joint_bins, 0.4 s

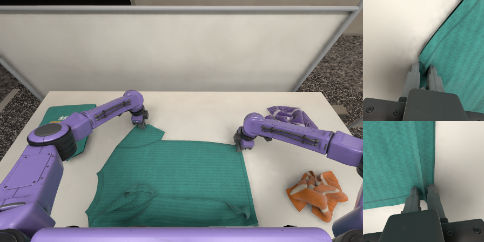R joints 75 56 73 96 -83 -73 -24, 473 -287 795, 0 0 -100, 100 -1 0, 16. L joints 70 26 85 55 -74 -81 -37, 608 213 795, 1 0 -100, -100 1 -1, 17. Torso joints 809. Base. Head 0 54. Camera 122 0 1515, 58 0 -81, 0 -100 0

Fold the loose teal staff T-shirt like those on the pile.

129 130 126 133 126 129 131 15 128 134 126 138 126 130 132 16 128 128 128 128 128 128
